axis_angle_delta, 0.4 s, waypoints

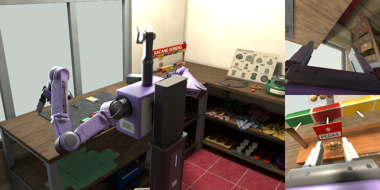R 455 -736 884, 90 -7 -43, -8 -100 0, 50. L 356 444 1031, 47 17 -87, -34 94 0, 94. Base. Camera -858 1111 1621, 60 -71 -37, -76 -65 1

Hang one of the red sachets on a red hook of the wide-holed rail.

right position: 0.6 -0.1 -0.1; rotation: -0.48 -0.18 -0.86 0.3; gripper: 4.8
left position: 0.0 0.0 0.0; rotation: -0.26 0.84 -0.47 0.9
base: 0.0 0.0 0.0
